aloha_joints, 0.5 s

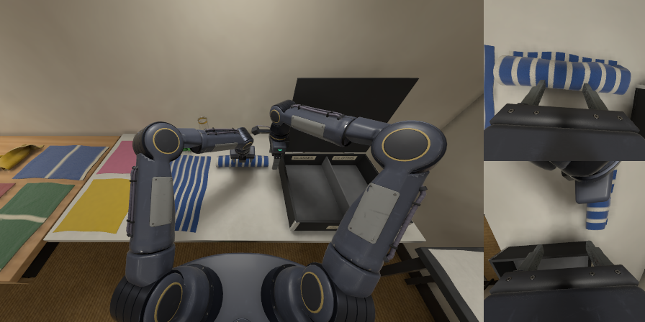R joints 6 38 33 82 -39 76 -54, 518 -135 171, 0 0 -100, 100 1 0, 85. L joints -13 58 19 77 -58 50 59, 603 -2 63, 34 0 -94, 0 -100 0, 75. Torso joints 496. Base. Head 0 49. Camera 52 -1 687, 66 0 -75, 0 -100 0
[-0.227, 1.008, 0.326, 1.342, -1.016, 0.876, 1.025, 0.68, 0.104, 0.670, 0.570, 1.438, -0.688, 1.332, -0.949, 0.77, 0.496, 0.000, 0.000, 0.000, 0.001, 0.851]

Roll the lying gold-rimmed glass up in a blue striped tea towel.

[-0.216, 1.083, 0.345, 1.153, -0.975, 0.944, 0.898, 0.68, 0.104, 0.670, 0.571, 1.438, -0.688, 1.332, -0.949, 0.77, 0.496, 0.000, 0.000, 0.000, -0.002, 0.850]
